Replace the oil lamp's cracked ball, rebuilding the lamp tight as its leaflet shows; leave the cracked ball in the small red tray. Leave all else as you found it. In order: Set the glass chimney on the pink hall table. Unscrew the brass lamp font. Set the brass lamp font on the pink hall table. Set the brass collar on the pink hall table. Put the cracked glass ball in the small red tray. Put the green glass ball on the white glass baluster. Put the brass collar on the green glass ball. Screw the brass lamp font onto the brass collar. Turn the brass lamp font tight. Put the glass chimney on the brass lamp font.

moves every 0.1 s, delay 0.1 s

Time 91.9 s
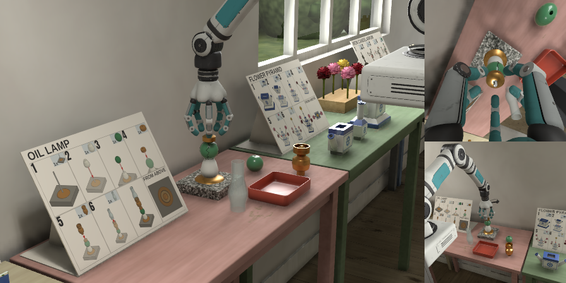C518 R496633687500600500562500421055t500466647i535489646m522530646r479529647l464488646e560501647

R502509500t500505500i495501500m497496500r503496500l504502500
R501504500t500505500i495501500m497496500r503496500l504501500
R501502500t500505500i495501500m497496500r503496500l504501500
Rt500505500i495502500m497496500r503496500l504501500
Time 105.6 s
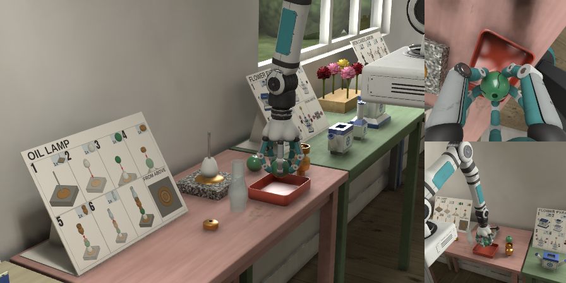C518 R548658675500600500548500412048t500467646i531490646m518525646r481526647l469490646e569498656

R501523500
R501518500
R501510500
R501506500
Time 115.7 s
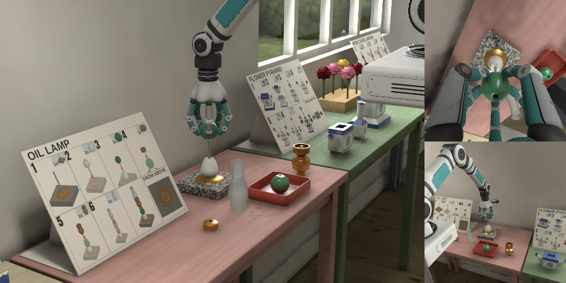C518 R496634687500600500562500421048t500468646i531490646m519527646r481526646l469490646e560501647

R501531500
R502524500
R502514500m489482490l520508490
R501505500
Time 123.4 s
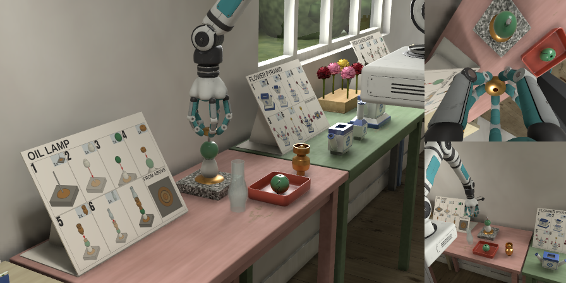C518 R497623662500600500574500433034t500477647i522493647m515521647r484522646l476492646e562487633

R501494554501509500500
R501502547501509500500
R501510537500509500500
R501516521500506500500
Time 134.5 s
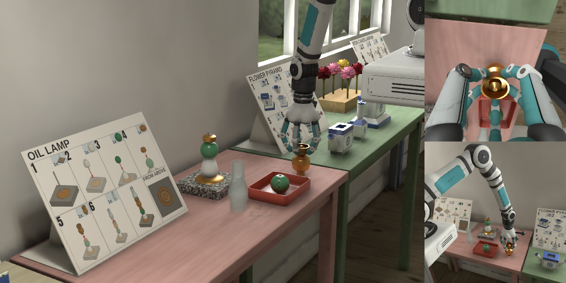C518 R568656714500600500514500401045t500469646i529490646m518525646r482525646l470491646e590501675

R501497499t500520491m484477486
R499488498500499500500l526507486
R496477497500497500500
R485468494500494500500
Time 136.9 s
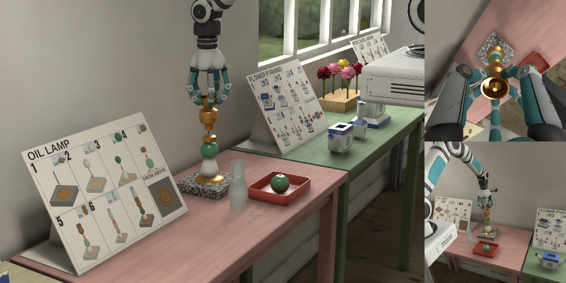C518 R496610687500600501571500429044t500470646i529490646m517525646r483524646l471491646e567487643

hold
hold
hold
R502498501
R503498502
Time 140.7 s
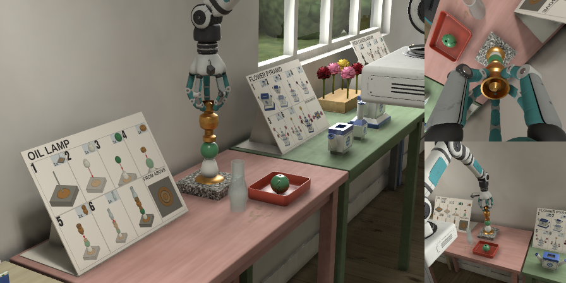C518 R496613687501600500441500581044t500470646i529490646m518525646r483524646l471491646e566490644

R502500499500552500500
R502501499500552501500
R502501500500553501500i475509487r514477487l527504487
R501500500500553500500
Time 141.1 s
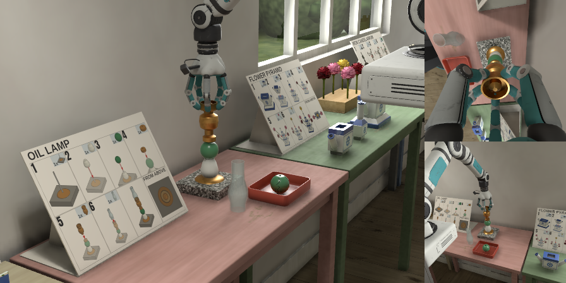C518 R496613687500600500516500599044t500470646i529490646m518525646r483524646l471491646e566490644

R501501500500552500500
R501501499500552500500
R501500499500552500500
R501500500500552500500
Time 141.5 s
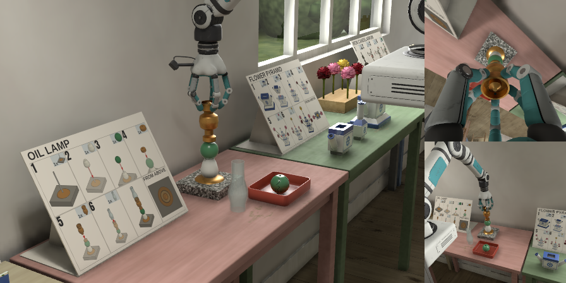C518 R496613687500600500582500557044t500470646i529490646m518525646r483524646l471490646e566490644

R501501500500552500500
R501501500501552500500
R501500500501539500500
R501500500500517500500
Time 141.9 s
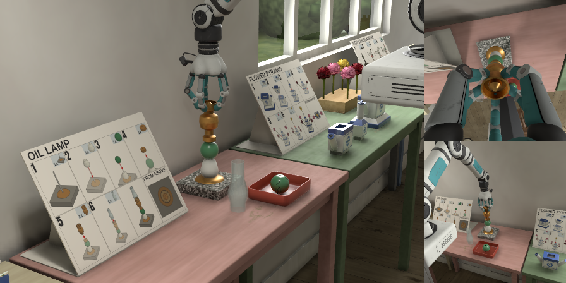C518 R496613687500600500598500482044t500469646i529490646m518524646r483524646l471490646e566490644

R501501500500504500500
hold
Rt500519491i476509487m487478487r513479487l525505488
Rt500510496i488504495m493489495r507489495l513502495
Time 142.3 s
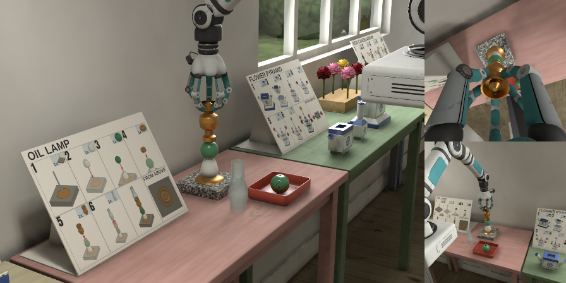C518 R496613687500600500594500467044t500469646i529490646m518524646r483524646l471490646e566489644

R501499500500499500500t500499500i499500500m500500501r500500501l501500500
R501499500500498500500i501500500m500501500r500501500l499500500
hold
R501500500500498500500t500500499i500500499m500500499r500500499
R501500500500498500500t500499500i501499500m501500500r499501500l499499500
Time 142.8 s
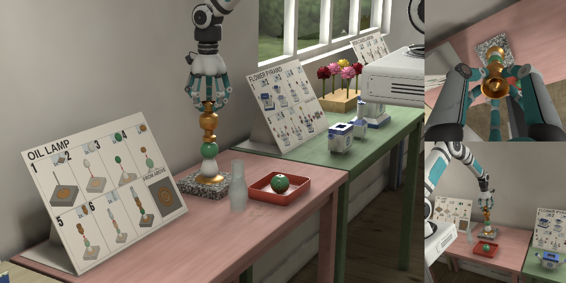C518 R496613687500600500595500468048t500467647i531490646m518527647r482526646l469490646e566489644

R501499500500485500500t500495500i505498500m504504500r497504500l495498500
R501499500500464500500t500494500i506498500m505505500r496506500l494498500
R501499500500452501500i504499500r497504500l496499500
R502499500500449501500t500498500m501502500
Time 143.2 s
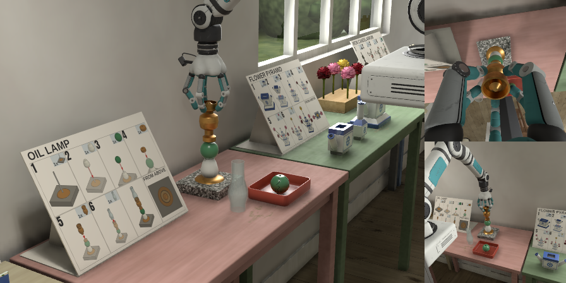C518 R496614687500600500600500504058t500462647i536488646m522530647r479530646l465488646e566490644

R502498501500448500500
R502499501500448500500t500501500
R501499500500448500500m500499500
R501499500500449500500
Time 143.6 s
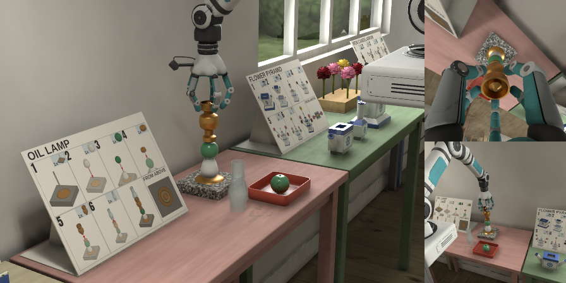C518 R496614687500600500568500573060t500462646i536488646m522531647r478530646l464488646e566490644

R501499500500449500500
R502499500500448500500
R502499500499448500500
R501499500499448500500
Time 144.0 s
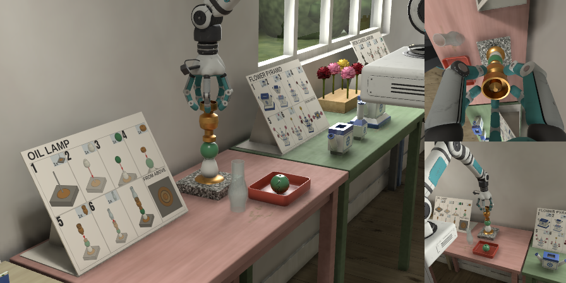C518 R496613687500600500496500600060t500462646i536488646m523531647r478530646l464488646e566490644

R501499501500448501500
R501499500500449501500
R502499500500449500500
R502499500500448500500
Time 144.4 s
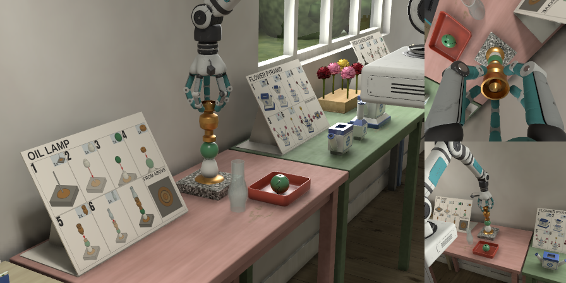C518 R496613687500600500427500568060t500462646i536488646m523531647r478530646l464488646e566490644

R501499500500448500500
R501499500500448500500
R501499500500448500500
R502499500500449500500
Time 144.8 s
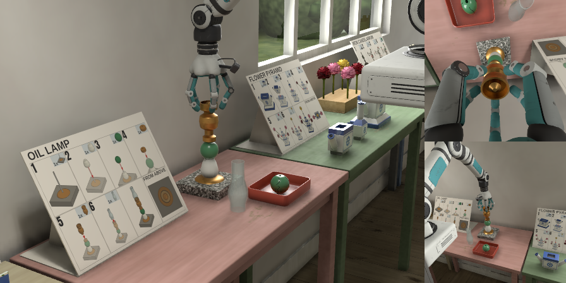C518 R496613687500600500400500496060t500462646i536488646m523531647r478530646l464488646e566490644

R502499500500449500500
R501499500500448500500
R501499500500448500500
R502499500500449501500
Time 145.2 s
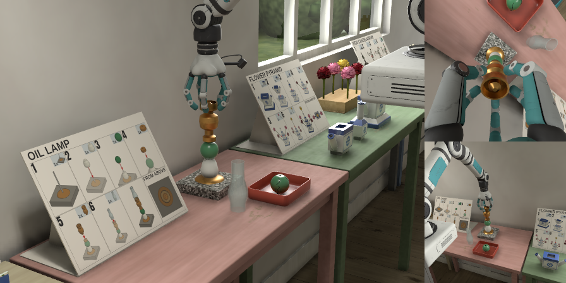C518 R496613687501600500425501433060t500462646i536488646m523531647r478530646l464488646e566490644

R502499500500449501500
R501499501500448500500
R501499500500454500500
R501499500500474500500
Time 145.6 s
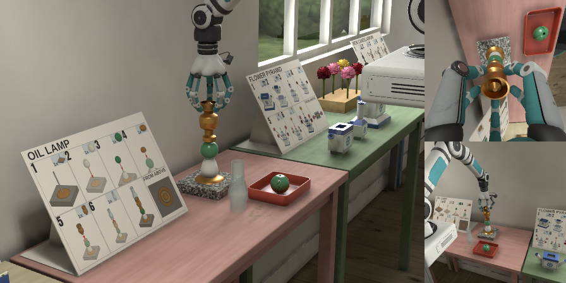C518 R496613687500600500503500400060t500462646i536488646m523531647r478530646l464488646e566489644

hold
hold
Rm499500500
R502500501500501500500t500504500i497501500m497497500r502497500l504501500
R502500501500502500500t500505500i496501500m497496500r503496500
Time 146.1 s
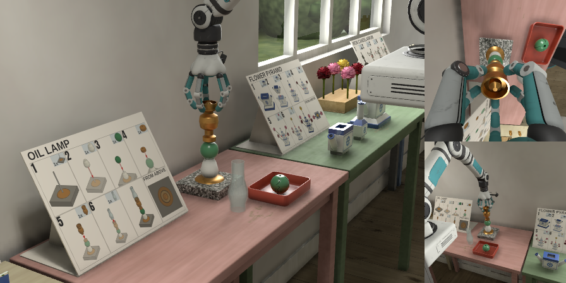C518 R496613687500600500517500401060t500462646i536488646m523531647r478530646l464488646e566489644

R502499500m497496500l504501500
R501498500500501501500t500505500i496501500m497496500r503496500l504502500
R501499500500505501500t500505500i496501500m497496500r503496500l504502500
R502499500500523500500t500505500m497496500l505502500
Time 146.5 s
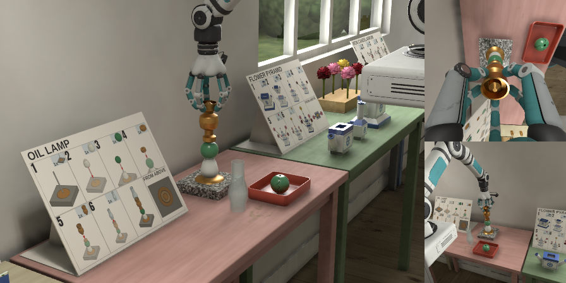C518 R496614687500600500515500401050t500467646i532489646m519527647r481527646l468489647e566489644

R502499500500541500500t500499500i496502501m500500499r499500500l500499500
R502500500500550500500t500506497i493503497m494492496r505493496l509502496
R502500500500552500500t500514494i484506492m488484491r511484491l519506491
R501500500500552500500t500521490i476508486m483477485r517477485l528509485
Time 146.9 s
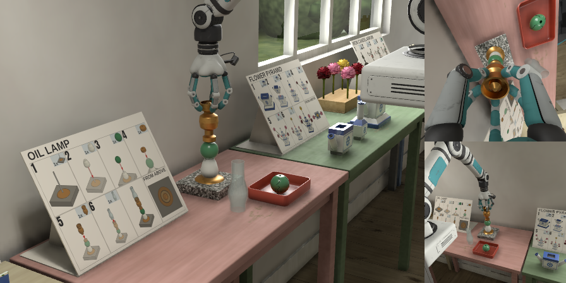C518 R496613687500600501463500407048t500468647i530490647m519526647r481526647l469490647e566489644

R501499500500552500500i476508487m483477486r516477486
R501499500500552500500
R501499500500551500500
R502499500500551500500i477509488
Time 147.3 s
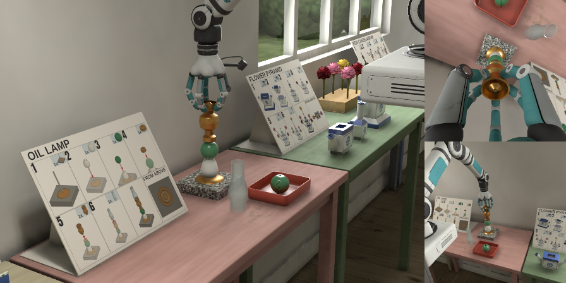C518 R496614687500600501408501460044t500470646i528490646m518525646r483525646l471491646e566490644

R502499500500552500500
R502499500500552500500
R502499500500552500500
R502499500500552500500
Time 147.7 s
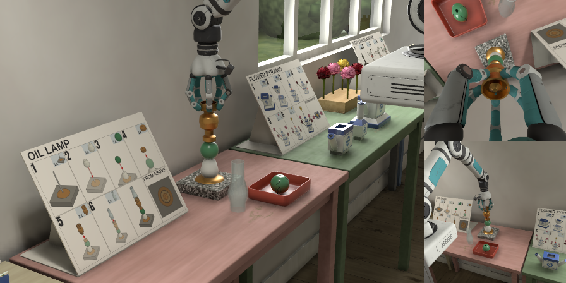C518 R496614687501600500407501537044t500470646i529490646m518525646r483525646l471491646e565490644

R502499500500552500500
R502499500500552500500
R502499500500552500500
R502499500500552500500r514477487l525509487
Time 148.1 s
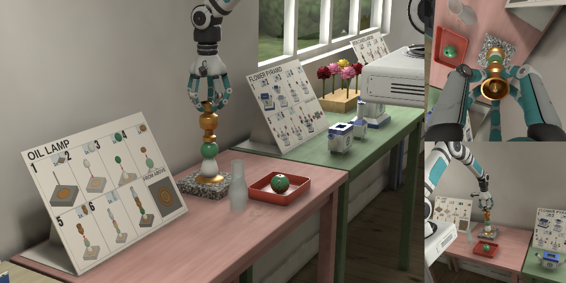C518 R496614687501600500460500592044t500470646i529490646m518525646r483525646l471491646e565490644

R502499500500552500500
R502499500500551500500
R502499500500551500500
R502499500500552500500
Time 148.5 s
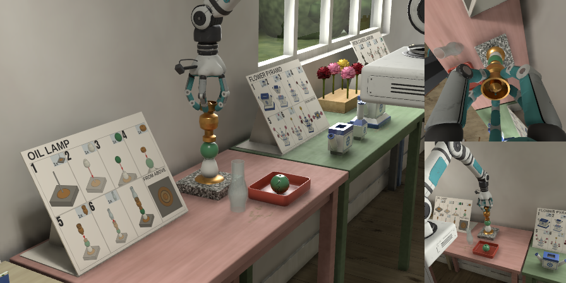C518 R496614687500600500537500593044t500470646i529490646m518525646r483525646l471491646e566490644

R502499500500552500500
R502499500500552500500
R502499500500552500500
R502499500500552500500i477510487m483478486r513476487
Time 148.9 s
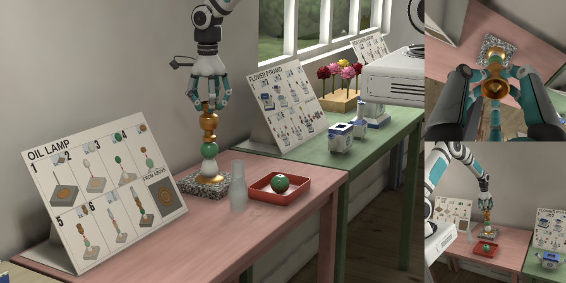C518 R496614687500600500588500548044t500470646i529490646m518524646r483525646l471491646e566490644

R502499500500551500500
R502499500500538500500
R502499500500517500500
R502499500500504500500
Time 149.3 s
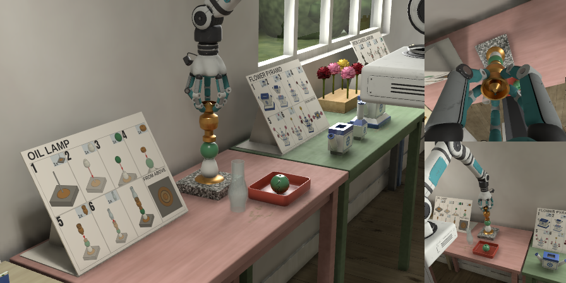C518 R496614687500600500597500475044t500470646i529490646m518525646r482525646l471491646e566490644

hold
Rt500518491i478509488m484479487r513478487l524510487
R502498500t500509496i489505495m492489495r507489495l512505495
R502498500500499500500t500499500i499500500m500499500r500499500l501500500
R502498500500498500500i501500500m500501500r500501500l499500500
Rm500501500r500501500
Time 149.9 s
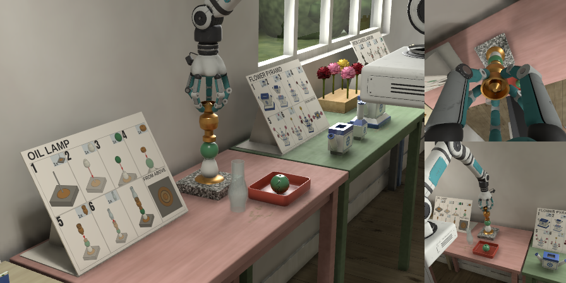C518 R496614687500600500594500467045t500470646i529490646m518525646r482525646l470490646e566490644

R502499500500499500500t500500499m500501500r500501500
R502499500500498500500t500499499i501500499m501501499r499501499l499500499
R502499500500485500500t500495500i505499500m503504500r497504500l496499500
R501499500500465500500t500494500i507498500l495499500
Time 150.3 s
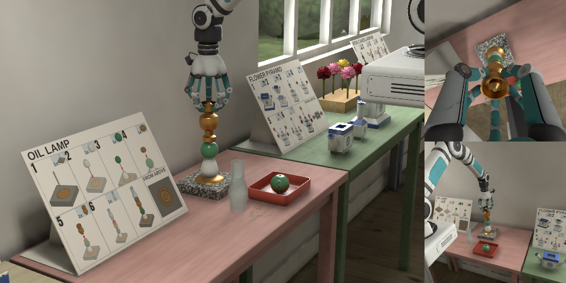C518 R496614687500600500595500469049t500467646i531489646m519527647r481527646l468489647e566490644

R501499500500452500500i505499500m503503500
R501499500500449501500t500498500i502500500l498500500
R501499500500448501500m501501500
R501498501500448500500i500500501
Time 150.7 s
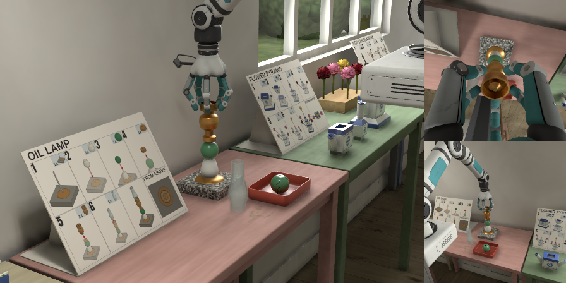C518 R496614687500600500595500532059t500461646i536488646m522530646r478530646l464488647e566490644

R501499500500448500500
R501499500500449500500
R502499500500449500500
R502499500500448500500
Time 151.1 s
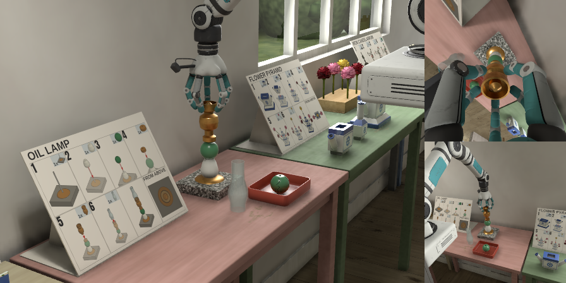C518 R496614687500600500544500590060t500462646i537488647m522530646r478530646l464489647e566490644

R502499500499448500500
R501499500499448500500
R501499501500449501500
R501499500500449501500
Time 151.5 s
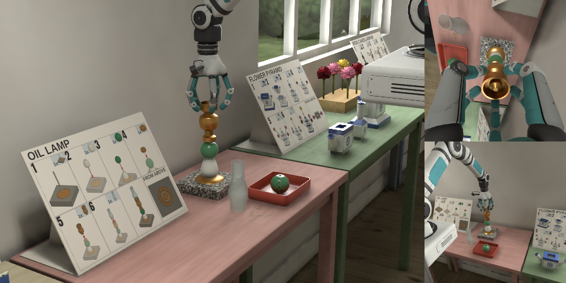C518 R496614687501600500467501594060t500462646i537488647m522530646r478530646l464489647e566490644

R502499500500448500500
R502499500500448500500
R501499500500448500500
R501499500500448500500
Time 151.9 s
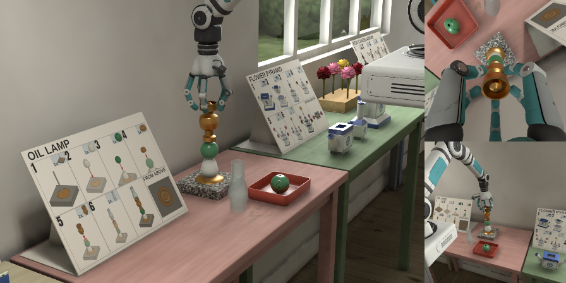C518 R496614687500600500410500544060t500462646i537488647m522530646r478530646l464489647e566490644

R501499500500449500500
R502499500500449500500
R502499500500448500500
R501499500500448500500
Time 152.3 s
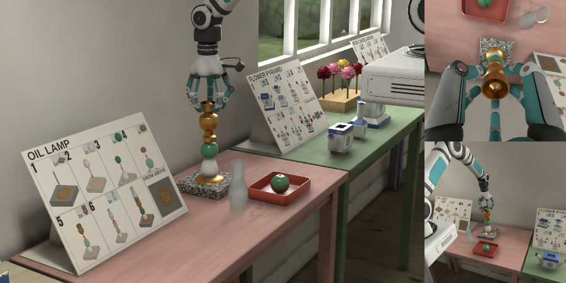C518 R496614687501600500405501468060t500462646i537488647m522530646r478530646l464489647e566490644

R501499500500448501500
R501499500500448501500
R502498501500449500500
R502499501500449500500
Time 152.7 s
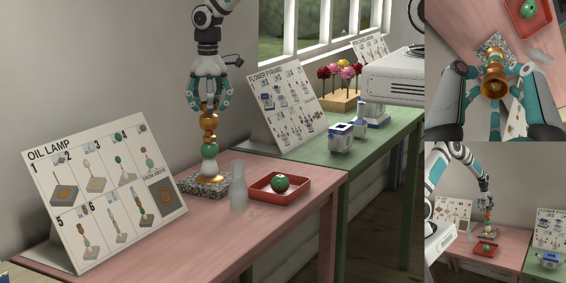C518 R496614687500600500457500410060t500462646i537488647m522530646r478530646l464489647e566490644

R501499500500455500500
R501499500500474500500
hold
hold
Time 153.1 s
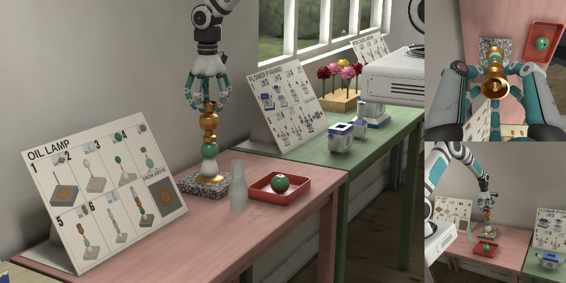C518 R496614687500600500516500401060t500462646i537488647m522530646r478530646l464489647e566490644

Ri499500500l501500500
Rt500503500i496501500m498497500r502497500l504501500
R502500500500502500500t500504500i495502500m497496500r503496500l505501500
Ri495502500
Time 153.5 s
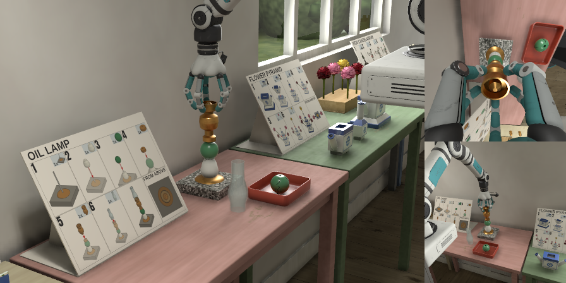C518 R496614687500600500517500401059t500462646i536488647m522530646r478530646l464489646e566490644

Rt500504500i495502500m497496500r503496500l505501500
R501498500500505501500t500504500i495502500m497496500r503496500l505501500
R501499500500523501500i495502500m497496500r499500500l500500499
R501499500500541500500i499500500m499500500r499500500l499500500
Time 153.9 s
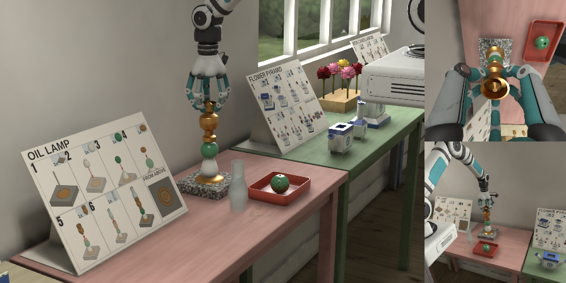C518 R496614687500600500508500400048t500467646i531490647m519526647r482526647l469490647e566490644

R501499500500550500500t500505498i490503495m494493496r506491496l510503496
R501499500500552500500t500512495i480507490m488484491r513482491l521507491
R501499501500552500500t500518491i472510484m483477485r518475485l528509486
R501499501500552500500i473510485r517477485
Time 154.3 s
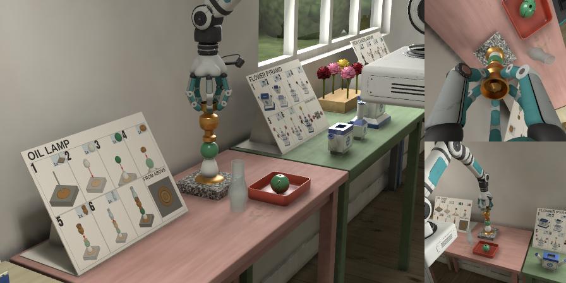C518 R496614687500600500438500422045t500469646i529490647m518524646r482525646l470490646e566490644

R502499501500552500500r515477486
R502499501500552500500l525509487
R502499500500552500500
R502499500500552500500
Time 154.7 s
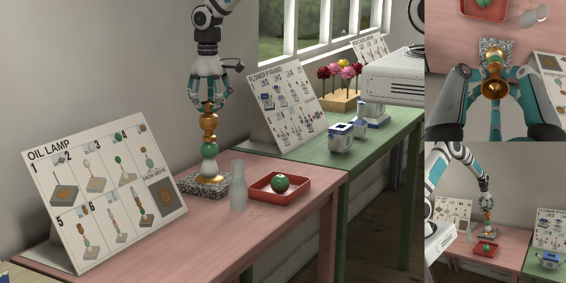C518 R496614687500600500401500489044t500470645i529490647m518524646r483525646l471490646e566490644

R502499501500551500500
R502499501500551500500
R502499501499552500500
R502499501499552500500
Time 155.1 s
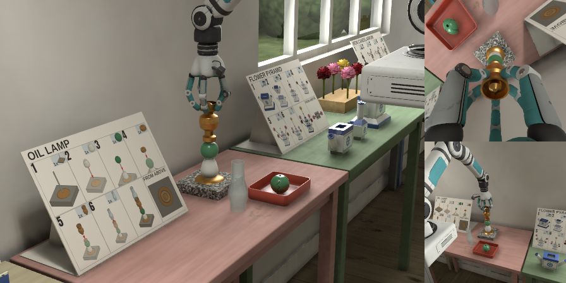C518 R496614687500600500422500562044t500470645i529490647m518524646r483525646l471490646e566490644

R502499500500552500500
R502499500500552500500
R502499500499552500500
R502499500499552500500i474511485m483479486
